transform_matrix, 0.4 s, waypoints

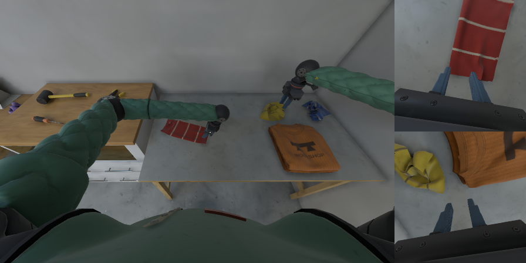R 737 -517 1021, 0 1 -100, -100 0 0, 32. L 621 -53 887, 10 33 -94, 96 -29 0, 40. Base. Head 0 53. Camera 139 -6 1552, 60 0 -80, 0 -100 0
right matrix: 0.002 -1.000 -0.002 0.737 -1.000 -0.002 0.007 -0.517 -0.007 0.002 -1.000 1.021; gripper: 0.032
left matrix: 0.273 0.957 0.096 0.621 0.900 -0.289 0.326 -0.053 0.340 -0.002 -0.940 0.887; gripper: 0.040
base: 0.000 0.000 0.000
head: 0.000 0.919

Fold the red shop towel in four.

right matrix: 0.003 -1.000 -0.002 0.737 -1.000 -0.003 0.006 -0.517 -0.006 0.002 -1.000 1.021
left matrix: 0.258 0.957 0.134 0.606 0.893 -0.289 0.346 -0.051 0.370 0.031 -0.929 0.817; gripper: 0.036
head: -0.001 0.919
